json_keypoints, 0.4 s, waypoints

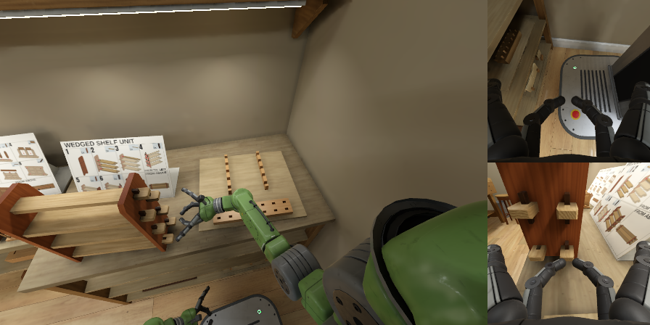R 504 110 878, 20 94 -26, 98 -20 4, 126, tips 19 -102 130, 18 101 130, -18 13 147, -18 -13 147. L 182 92 544, 0 -71 -71, -100 0 0, 126, tips 18 100 131, 18 -101 130, -18 -13 146, -18 12 146. Base. Head -18 48. Camera 107 -24 1560, 64 -21 -74, -31 -95 0
{"right": {"points": [479.6, -2.8, 909.0, 432.6, 125.0, 874.4, 575.6, 95.8, 880.8], "thumb": [18.6, -101.5, 130.1], "index": [18.4, 101.1, 130.2], "middle": [-18.4, 13.0, 146.6], "ring": [-18.4, -12.8, 146.8]}, "left": {"points": [181.7, 177.2, 628.3, 108.6, 92.4, 543.6, 254.7, 92.1, 543.6], "thumb": [18.3, 100.4, 131.2], "index": [18.4, -101.0, 130.0], "middle": [-18.4, -13.0, 146.2], "ring": [-18.4, 12.4, 146.3]}, "base": [0.0, 0.0, 0.000], "head": [-0.315, 0.836]}

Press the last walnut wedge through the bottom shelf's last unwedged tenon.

{"right": {"points": [480.8, -123.5, 936.3, 429.7, 2.1, 899.5, 573.4, -23.8, 901.4], "index": [18.4, 101.2, 130.2], "middle": [-18.4, 13.8, 146.2], "ring": [-18.4, -12.6, 146.8]}, "left": {"points": [182.0, 177.2, 628.4, 108.9, 92.4, 543.5, 255.0, 92.3, 543.6], "thumb": [18.3, 101.2, 130.6], "index": [18.4, -101.2, 129.8], "middle": [-18.4, -13.5, 146.3], "ring": [-18.4, 12.5, 146.4]}}
